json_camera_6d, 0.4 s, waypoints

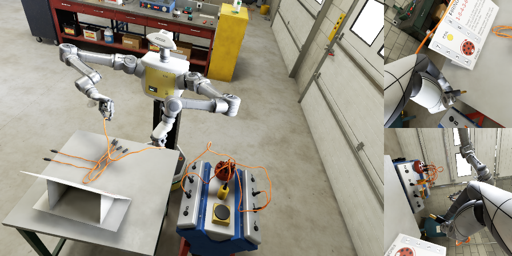R -469 -58 1254, 15 99 -8, 99 -15 -5, 0, tips 17 40 133, 18 60 135, 7 48 68, -11 47 60. L -157 92 1155, 8 73 68, 68 -54 50, 0, tips 17 -41 133, 18 -62 135, 7 -48 67, -11 -47 60. Base. Camera 1200, 14 -73 -66
{"right": {"position": [-0.469, -0.058, 1.254], "rotation": [0.066, 0.069, 0.995, 0.987, -0.153, -0.055], "gripper": 0.000, "thumb": [0.017, 0.040, 0.133], "index": [0.018, 0.060, 0.135], "middle": [0.007, 0.048, 0.068], "ring": [-0.011, 0.047, 0.060]}, "left": {"position": [-0.157, 0.092, 1.155], "rotation": [-0.732, -0.416, 0.540, 0.676, -0.542, 0.500], "gripper": 0.000, "thumb": [0.017, -0.041, 0.133], "index": [0.018, -0.062, 0.135], "middle": [0.007, -0.048, 0.067], "ring": [-0.011, -0.047, 0.060]}, "base": [0.000, 0.000, 0.000]}

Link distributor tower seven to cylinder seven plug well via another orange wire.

{"right": {"position": [-0.467, -0.058, 1.254], "rotation": [0.066, 0.069, 0.995, 0.987, -0.152, -0.055], "gripper": 0.000, "thumb": [0.022, 0.072, 0.117], "index": [0.024, 0.028, 0.117], "middle": [0.007, 0.048, 0.068], "ring": [-0.011, 0.046, 0.060]}, "left": {"position": [-0.156, 0.092, 1.155], "rotation": [-0.732, -0.417, 0.539, 0.676, -0.540, 0.501], "gripper": 0.000, "thumb": [0.021, -0.073, 0.118], "index": [0.024, -0.027, 0.117], "middle": [0.007, -0.049, 0.067], "ring": [-0.011, -0.047, 0.060]}, "base": [-0.023, 0.122, 0.045]}
